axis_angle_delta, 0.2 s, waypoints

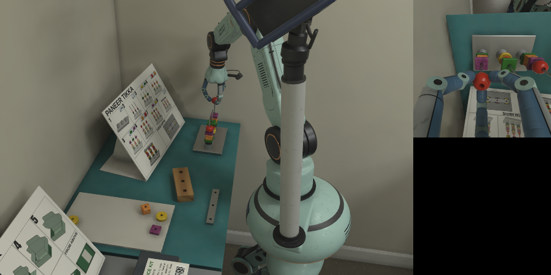R 347 -338 168, 0 0 -100, 28 96 0, 24, tips 0 -21 147, 17 10 146, -17 9 147. Base. Camera -152 996 978, 30 -76 -58, -92 -39 4

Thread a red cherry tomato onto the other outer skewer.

position: 0.0 0.0 -1.7; gripper: 0.9; thumb: 0.0 0.6 -0.2; index: -0.7 -0.6 -0.4; middle: 0.6 -0.4 -0.3
base: 0.0 0.0 0.0
